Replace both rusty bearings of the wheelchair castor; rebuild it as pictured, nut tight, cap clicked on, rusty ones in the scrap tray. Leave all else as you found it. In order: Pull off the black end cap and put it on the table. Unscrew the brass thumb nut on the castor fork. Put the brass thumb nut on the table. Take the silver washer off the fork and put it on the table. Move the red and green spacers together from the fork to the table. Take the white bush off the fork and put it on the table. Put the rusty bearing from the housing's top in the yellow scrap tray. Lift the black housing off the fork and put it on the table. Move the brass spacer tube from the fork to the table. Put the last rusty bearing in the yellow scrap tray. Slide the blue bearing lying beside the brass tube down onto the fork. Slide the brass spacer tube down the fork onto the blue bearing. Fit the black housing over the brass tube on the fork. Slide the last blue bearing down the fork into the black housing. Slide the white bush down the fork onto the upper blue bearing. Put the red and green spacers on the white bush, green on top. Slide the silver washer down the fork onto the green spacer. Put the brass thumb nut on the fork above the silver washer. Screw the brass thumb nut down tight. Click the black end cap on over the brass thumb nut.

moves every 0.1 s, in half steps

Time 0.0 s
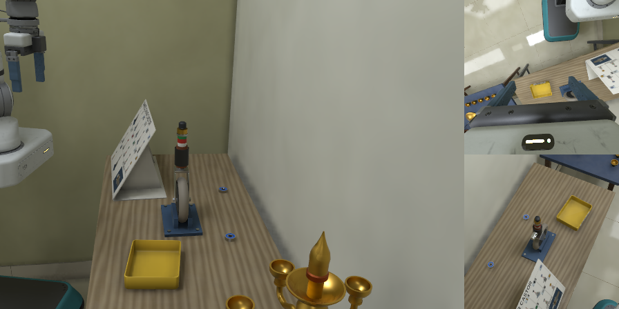C520 R377569535499600501506500600110e316499605

R500500500500500500460
R511502507500500500460
R527506519500500500460
R553512536500500500460
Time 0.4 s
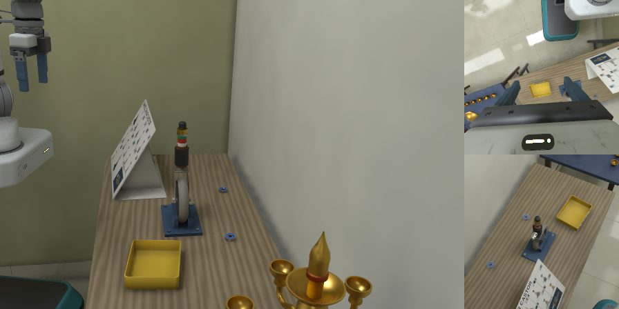C520 R380570538499600500506500600087e316499604

R575518552500500500460
R588520560500500500462
R594522565
R594522565
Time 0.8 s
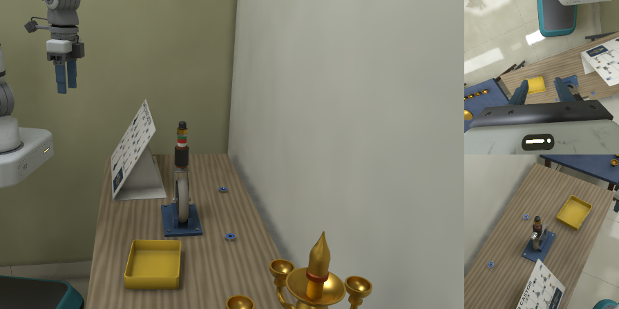C520 R398574550499600500506500600051e321499602

R596522564501500497500
R596522564
R597522566
R597522566
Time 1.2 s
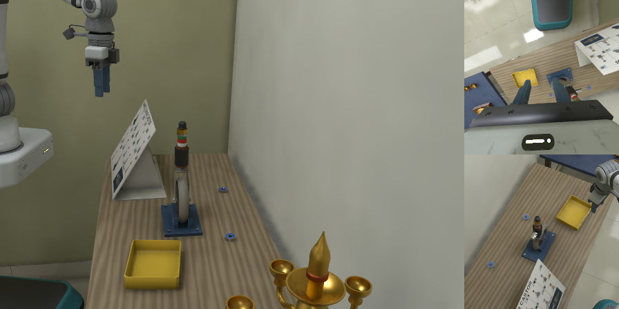C520 R417579563499600500506500600044e332501599

R597522566
R596522564
R596522564
R596522564
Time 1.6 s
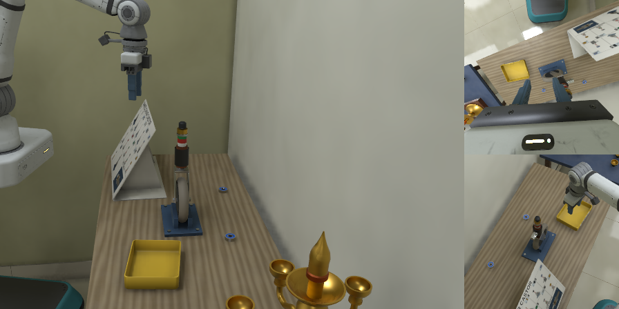C520 R436583576499600500506500600044e346504599

R594522565
R594524565
R594526565
R588534560
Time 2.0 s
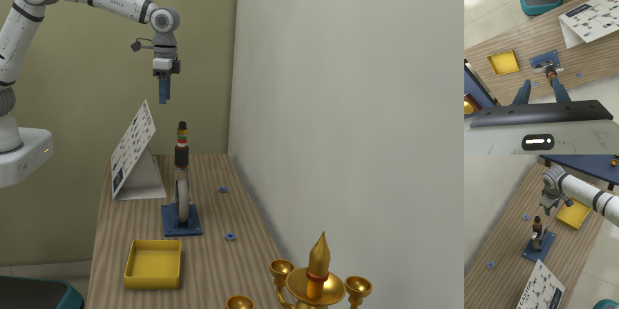C520 R453588588499600500506500600044e363512601

R580546554
R559550540
R532544521
R510528505
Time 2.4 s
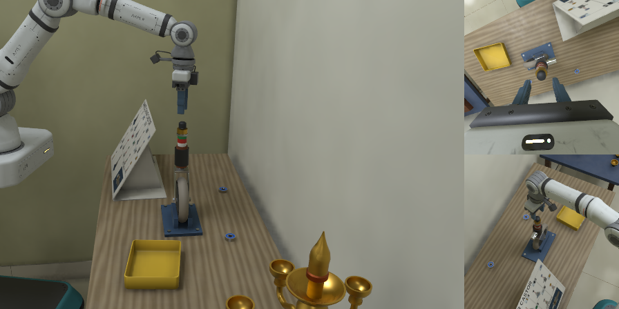C520 R466597597499600500506500600044e375520603

R500514500
hold
R500502500
hold
hold
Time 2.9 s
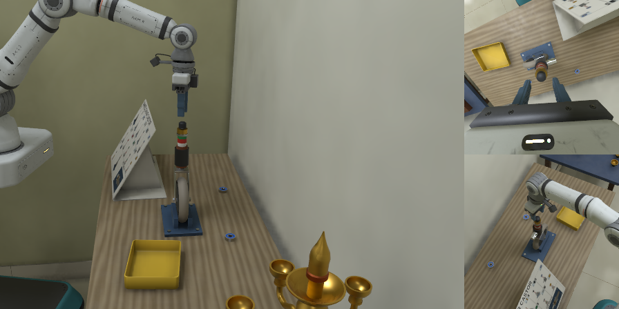C520 R466599597500600500506500600044e375520603

R500502500499500498496
R500520500
R500538500
R501548497
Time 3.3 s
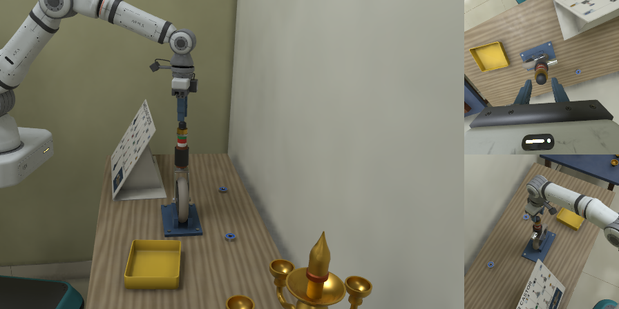C520 R466604597500600500506500600040e376520603

R501542497
R499528498
hold
hold
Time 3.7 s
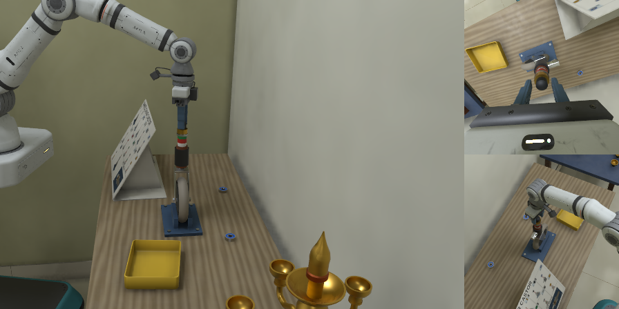C520 R466609596500600500506500600040e377522603

R500500500500500500460
hold
hold
R498498501
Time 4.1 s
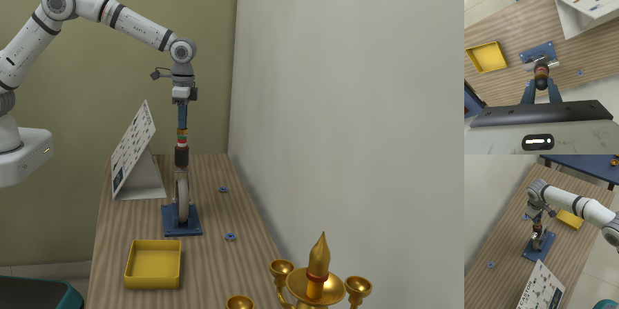C520 R466609597500600500506500600023e377522603

hold
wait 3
R498490501
R498482501
R500472500
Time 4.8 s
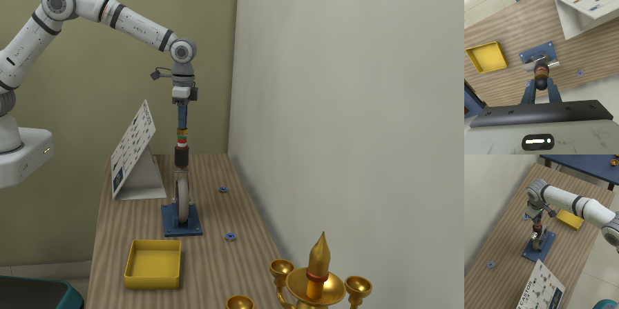C520 R466609597500600500506500600022e377522603

R498462501
R496462499
R491458499
R477472499
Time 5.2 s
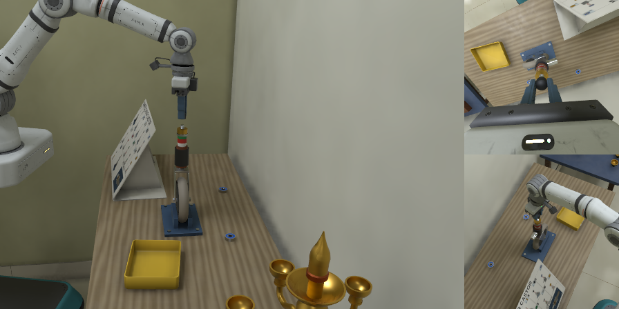C520 R466601596500600500506500600022e375519603

R463504497
R453548496
R446578496
R442596495
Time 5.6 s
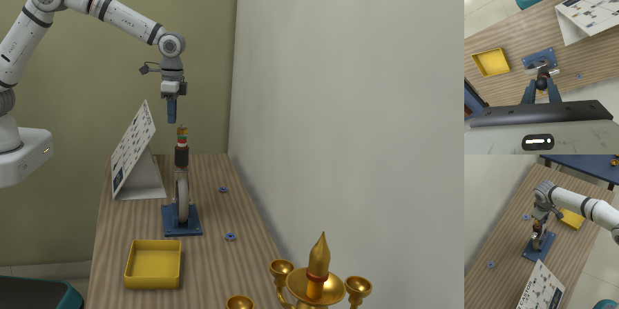C520 R458605596500600500506500600022e369516603

R442602495
R446606494
R448608495
R451608497
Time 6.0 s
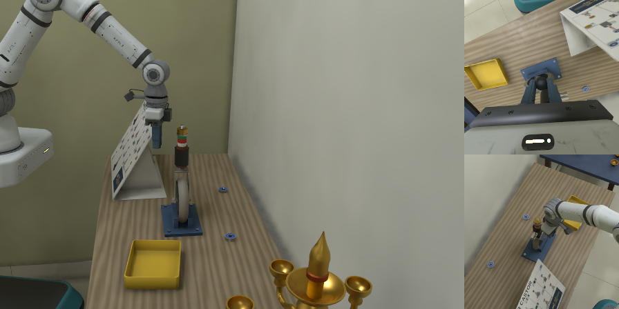C520 R445629595500600500506500600022e370516602

R455608497
R461612498
R470614499
R477616499
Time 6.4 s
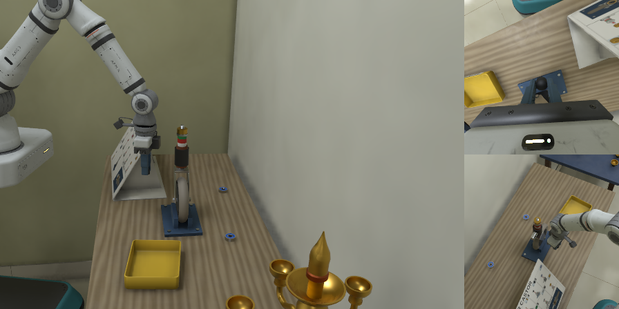C520 R437652594500600500506500600022e377522601

R485616499
R491618499
R496616499
R498604501
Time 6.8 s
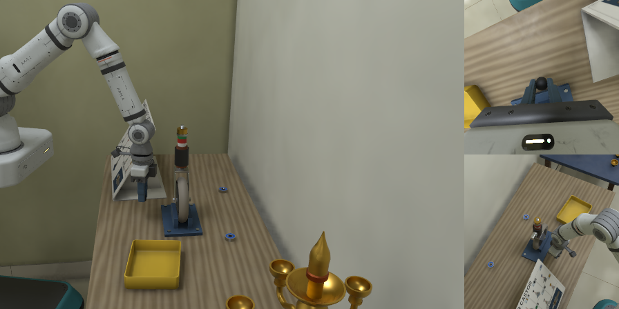C520 R435676594500600500506500600022e391535599

R500584500
R500556500
R500532500
R500514500
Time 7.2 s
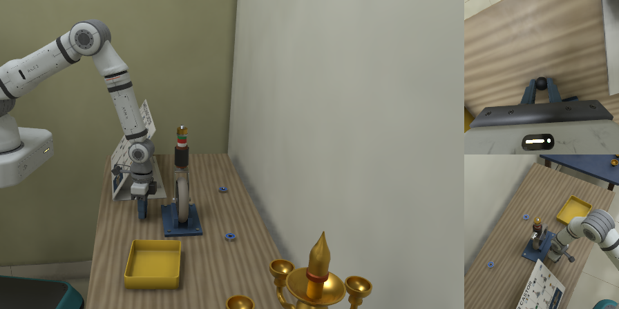C520 R435689594500600500506500600022e398545598

R500506500500500500518
hold
hold
hold
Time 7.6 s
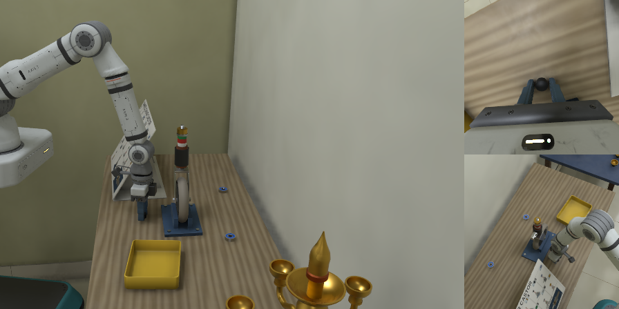C520 R435690594500600500506500600036e398546598

hold
hold
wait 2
R500478500
R500454500
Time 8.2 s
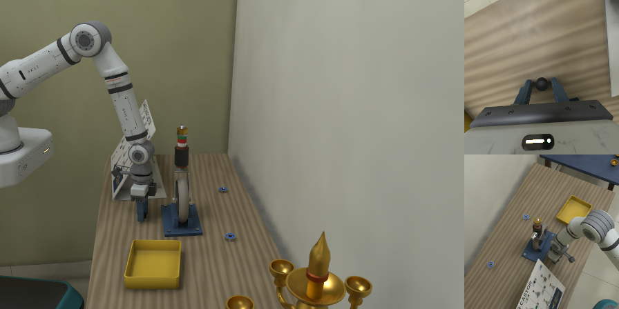C520 R435690594500600500506500600040e397545598

R500420500
R499402498500500500505
R500398494500506500500
R497412490501512502500
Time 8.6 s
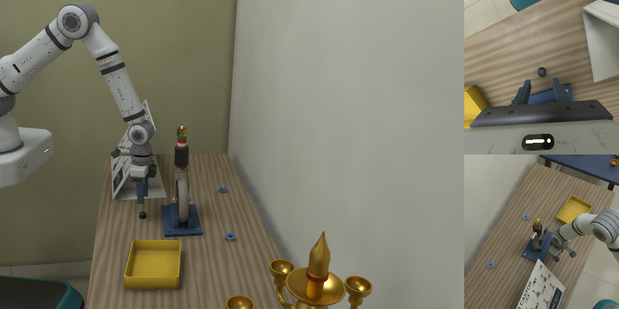C520 R435671594501600500508500600045e388532599

R499436492501524502500
R500458494500534500500
R500468494500538500500
R500470494500540500500
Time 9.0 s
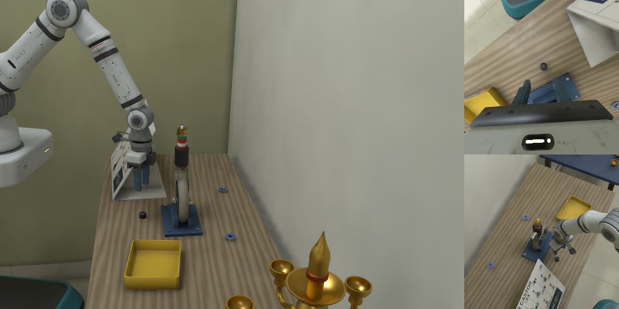C520 R435661592500600500528500596045e381525599

R500468494500540500500
R500468494500540500500
R499464492500538500500
R501462489500538500500
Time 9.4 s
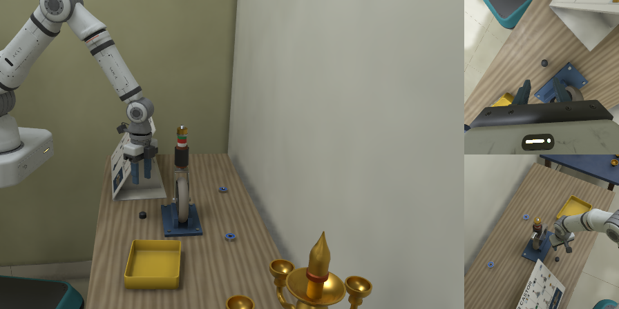C520 R435654591500600500554500584045e377522598

R499464490500540500500
R501464491502540499500
R499464492502540499500
R502464493500538500500
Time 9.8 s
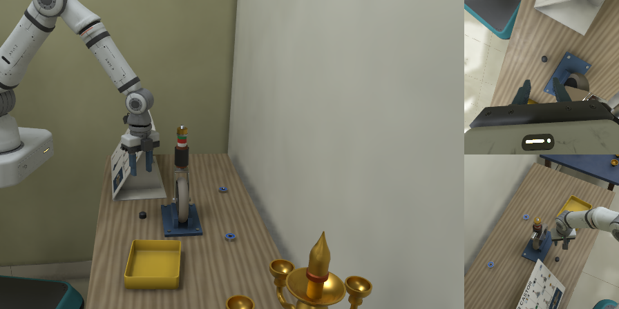C520 R435646589500600500575500566045e373518598

R502466493500538500500
R505466494500540500500
R502466493500540500500
R503466495500538500500
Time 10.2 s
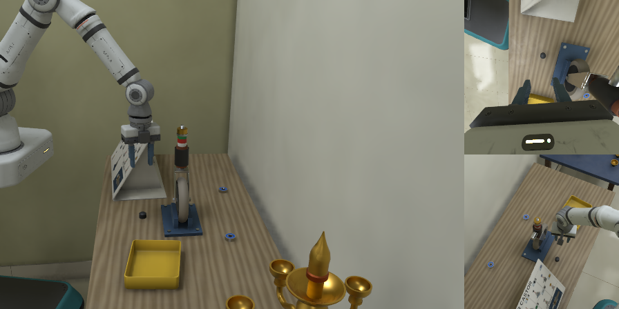C520 R435640587500600500591500542045e369516598

R505466496500538500500
R505468496500540500500
R505470496501540502500
R507468496502538499500
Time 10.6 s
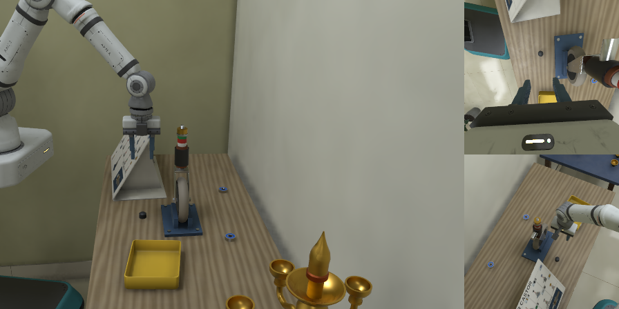C520 R436633587500600500599500516045e366514598

R510464497502538499500
R508462498500540500500
R510462497500540500500
R510462499500540500500
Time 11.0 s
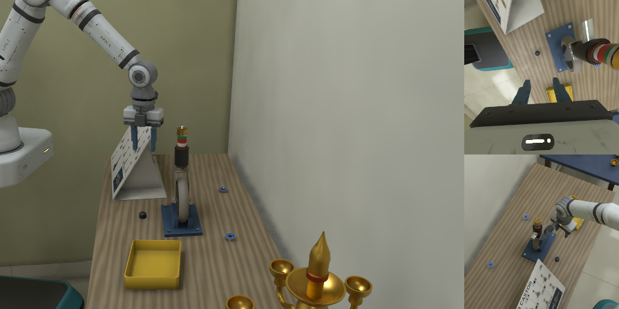C520 R438626586500600500599500488045e364512599

R511462501500538500500
R513462502500538500500
R515464501500538500500
R515464501500540500500
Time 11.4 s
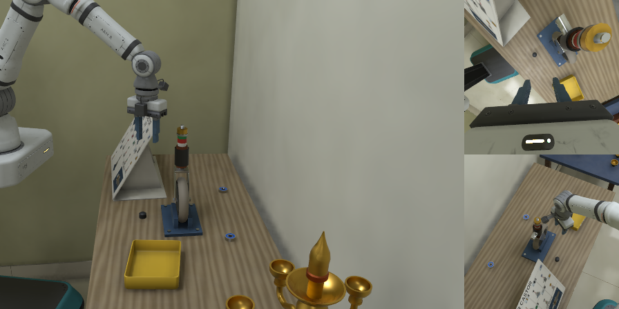C520 R441618586500600500592500461045e362511599

R516466503500540500500
R516466505500540500500
R518466505502538499500
R518468505502538499500
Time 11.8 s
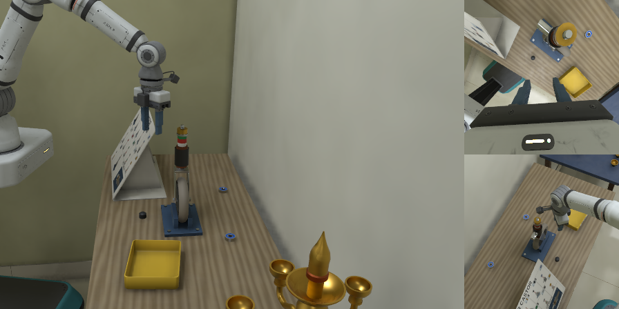C520 R444611587500600500578500437045e362511600

R518472505500538500500
R519476507500540500500
R519480508500540500500
R521484508500538500500
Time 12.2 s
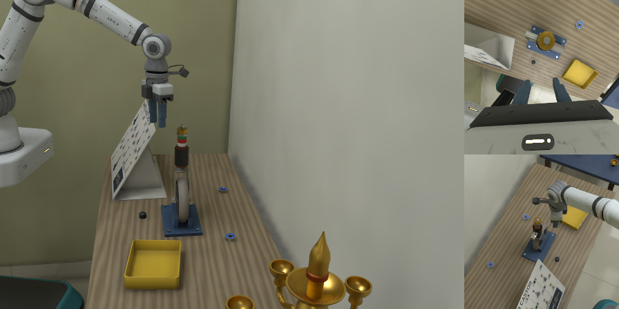C520 R448606588500600500557500418045e363512600

R534494514500528500500
R549504522500516500500
R562524529
R565540532
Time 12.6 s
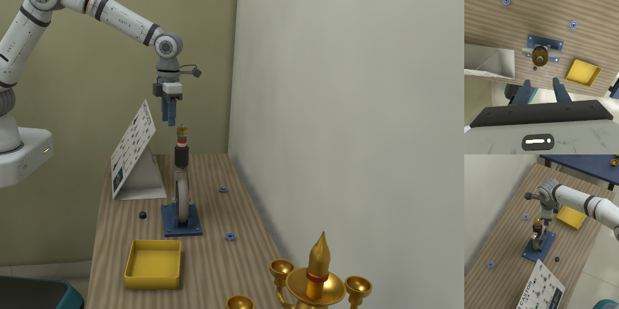C520 R456606592500600500545500411045e370516601

R553542527
R538530519
R518514509
R505504503
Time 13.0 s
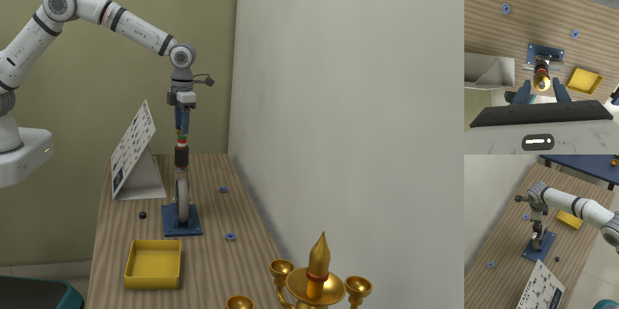C520 R466613597500600500545500411045e378523603

R500500500
hold
R500500500500500500460
R500500500500500500460
R500500500500500500460
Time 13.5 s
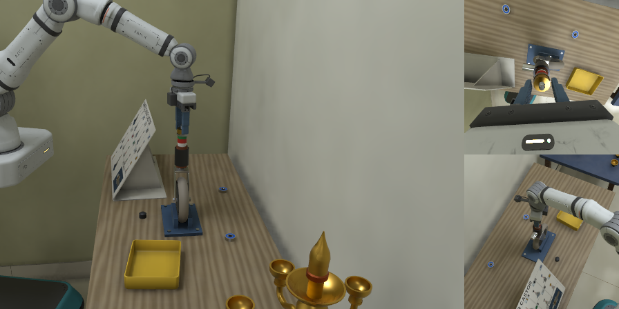C520 R466613597500600500545500411040e378523603

R500500500500500500464
R501500502
hold
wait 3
R501500502500480500500
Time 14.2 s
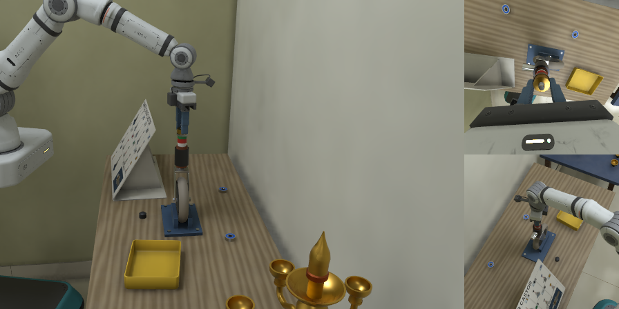C520 R466613596500600500545500411032e379523603

R501500502500454500500
R501500502500422500500
R501500502500400500500
R501500502500388500500
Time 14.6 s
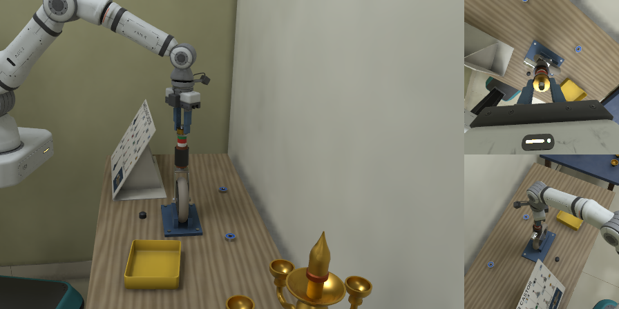C520 R466613596500600500574500433032e379523603

R501500502500386500500
R501500502500386500500
R501500502498388501500
R499500503498388501500
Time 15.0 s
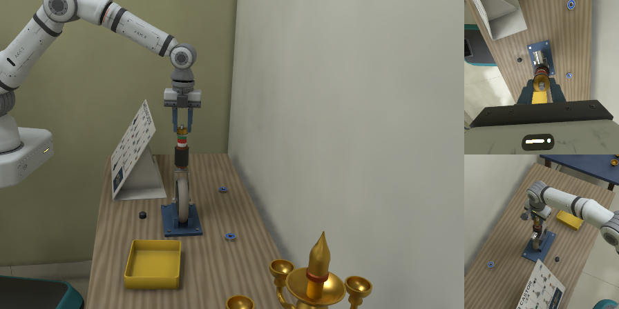C520 R466613596500600500599500515032e379523603

R499500503497386499500
R499500503500386500500
R499500503500388500500
R499500503500388500500
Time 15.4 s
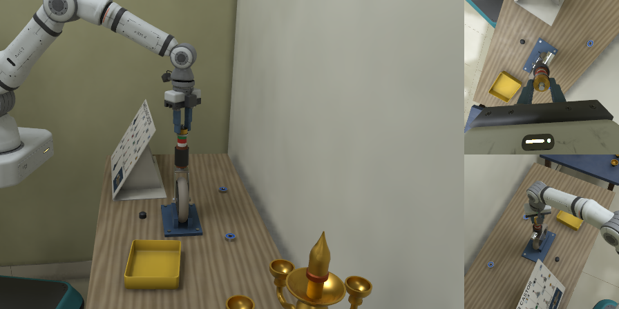C520 R466613596500600500559500581032e379523603

R498500501498388501500
R498500501498388501500
R498500501498388501500
R498500501498388501500
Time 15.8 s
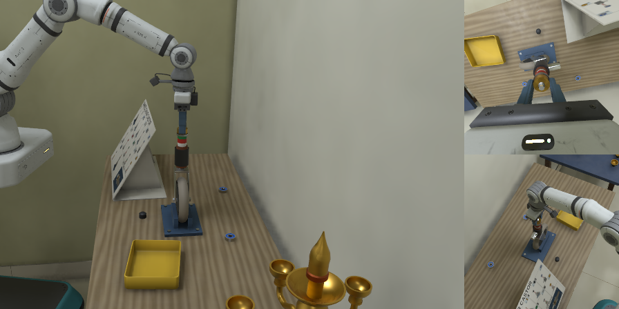C520 R466613597500600500485500599032e379523603

R498500501497388499500
R498500501497388499500
R498500501497388499500
R497500499497388499500
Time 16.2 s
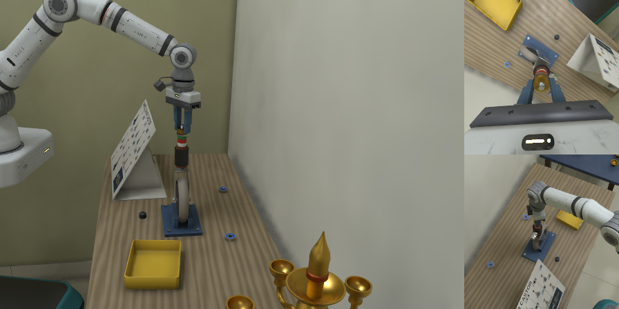C520 R466613597500600501419499559032e379523602

R497500499497388499500
R499500498497388499500
R499500498497388499500
R499500498497388499500
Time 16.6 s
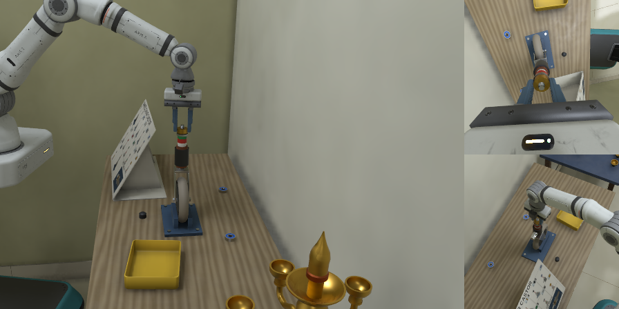C520 R466613597499600501401499485032e379523602

R499500498497388499500
R500500500499390498500
R500500500499394498500
R500500500499414498500
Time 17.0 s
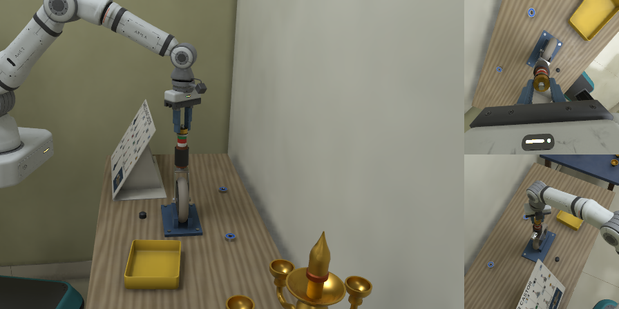C520 R466613597499600500440500420032e379523603

R500500500499438498511
R500500500499464498500
R500500500499482498500
hold
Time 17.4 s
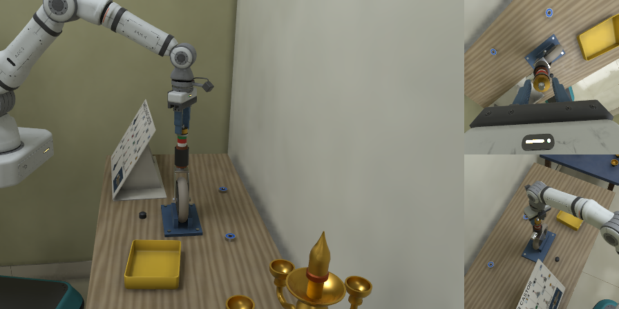C520 R466613597500600500467500406043e378523603

hold
hold
hold
R500498500500522500500
R500498500500550500500
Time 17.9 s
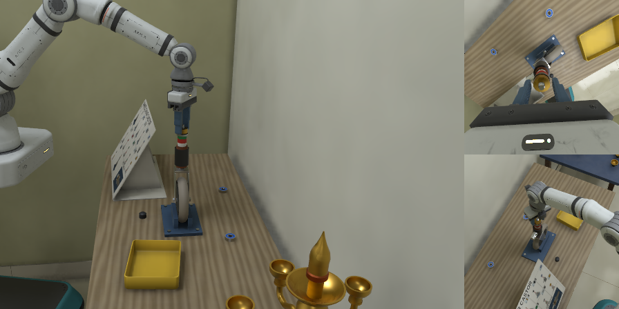C520 R466613597500600500466500406043e378522603

R500500500502580499500
R500500500502602499500
R500500500503614501500
R500500500501618502500
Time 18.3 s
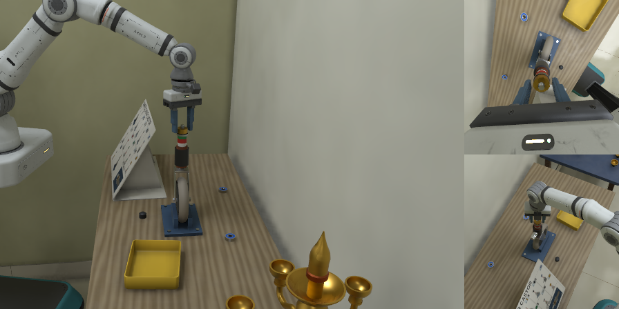C520 R466613597500600500414500450043e378522603

R500500500500618500500
R500500500500616500500
R498498501502616499500
R500500500502616499500
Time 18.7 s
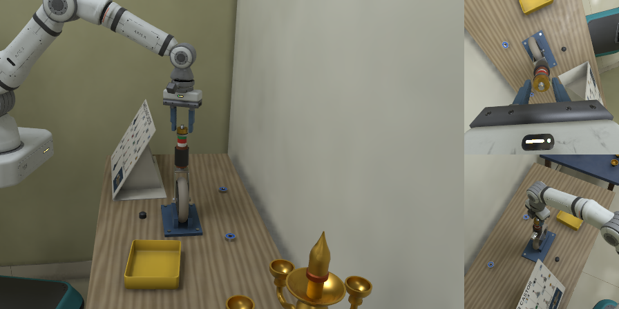C520 R466613597500600500404500529043e378522603

R500500500500618500500
R500500500501618502500
R500500500503618501500
R499500498502616499500
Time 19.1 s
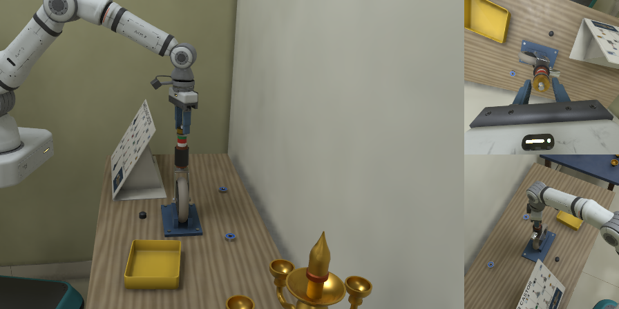C520 R466613597500600500457500590043e379523603

R498498501500616500500
R498498501500616500500
R500500500502618499500
R500500500502618499500
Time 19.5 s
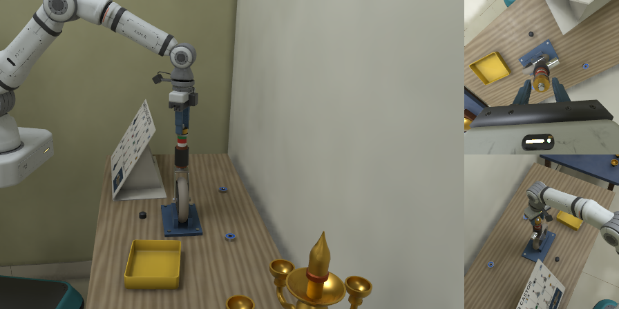C520 R466613597500600500536500593043e378522603

R500498500502616499500
R500500500500616500500
R500500500500618500500
R500500500502618499500
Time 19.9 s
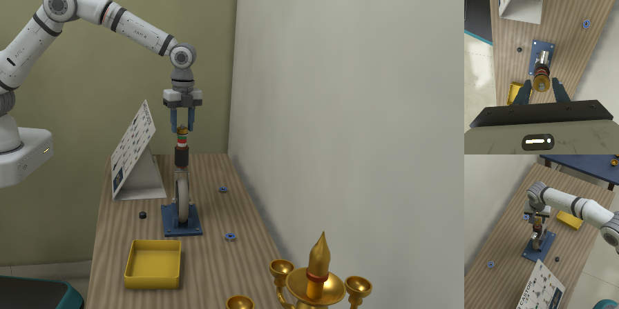C520 R466613597500600499589500546043e378523603

R500498500502616499500
R498500501502616499500
R500500500502616499500
R500500500502618499500
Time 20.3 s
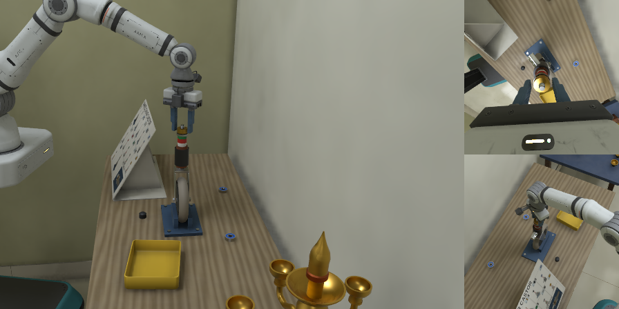C520 R466613597500600500590500457043e378523603

R500498500500618500500
R498500501501612502500
R500500500500590500500
R499500498502564499460
